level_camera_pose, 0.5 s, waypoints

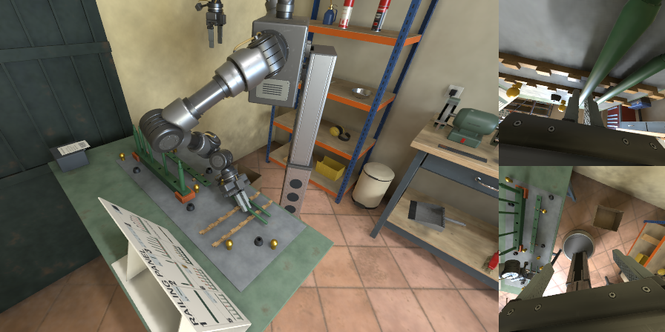R -144 203 1222, 0 100 0, 21 0 98, 110. L 26 675 640, 49 73 -48, 70 0 72, 11. Base. Camera 710, 3 60 80, 100 -6 0
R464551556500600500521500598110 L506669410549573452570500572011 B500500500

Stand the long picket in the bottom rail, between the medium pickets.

L487647428551582476581463546000
